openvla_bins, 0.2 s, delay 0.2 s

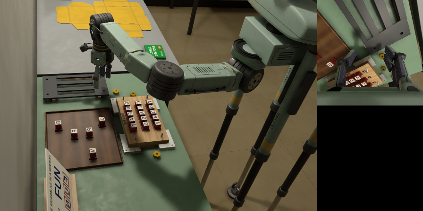R -232 -105 1316, -13 76 63, 27 -59 76, 76. Base. Camera 879, 14 -76 -63

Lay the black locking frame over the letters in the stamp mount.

99 126 137 134 102 105 161 128 128 128
